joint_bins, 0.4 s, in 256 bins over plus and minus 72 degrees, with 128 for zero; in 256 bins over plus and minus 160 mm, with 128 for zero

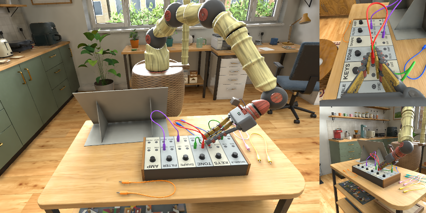R joints -34 55 23 58 -40 82 -35, 635 195 104, -1 -78 -63, -100 1 1, 11. Torso joints 246. Base. Camera 1210 -7 576, -88 1 -48, 3 100 -4

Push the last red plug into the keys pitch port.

131 119 131 134 135 115 124 14 128 128 128 128
